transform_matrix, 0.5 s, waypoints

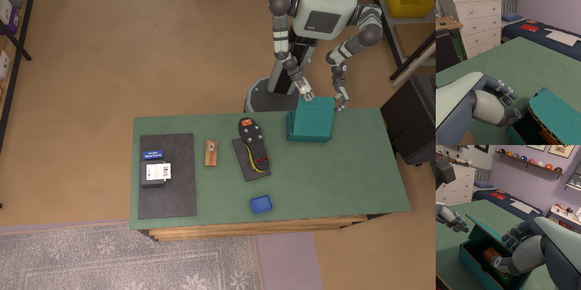R 455 1 211, -5 55 -83, 92 36 18, 30, tips 12 18 104, 18 60 106, 4 61 105, -10 61 102. L 469 154 141, 68 -34 -65, -26 -94 22, 17, tips 12 -23 105, 18 -53 106, 3 -52 105, -10 -52 102. Base. Camera 1338 -398 1492, -39 -1 -92, -14 99 5
right matrix: -0.396 0.917 -0.049 0.455 0.754 0.356 0.552 0.001 0.524 0.182 -0.832 0.211; gripper: 0.030; thumb: 0.012 0.018 0.104; index: 0.018 0.060 0.106; middle: 0.004 0.061 0.105; ring: -0.010 0.061 0.102
left matrix: 0.683 -0.259 0.683 0.469 -0.021 -0.942 -0.336 0.154 0.730 0.215 -0.648 0.141; gripper: 0.017; thumb: 0.012 -0.023 0.105; index: 0.018 -0.053 0.106; middle: 0.003 -0.052 0.105; ring: -0.010 -0.052 0.102
base: 0.000 0.000 0.000

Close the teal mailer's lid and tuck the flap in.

right matrix: -0.396 0.917 -0.049 0.455 0.755 0.356 0.551 0.001 0.523 0.181 -0.833 0.211; gripper: 0.029; thumb: 0.012 0.018 0.105; index: 0.017 0.061 0.105; middle: 0.004 0.061 0.106
left matrix: 0.668 -0.485 0.564 0.471 -0.188 -0.844 -0.502 0.200 0.720 0.229 -0.655 0.149; gripper: 0.029; thumb: 0.013 -0.018 0.105; index: 0.018 -0.060 0.106; middle: 0.003 -0.060 0.105; ring: -0.010 -0.060 0.102
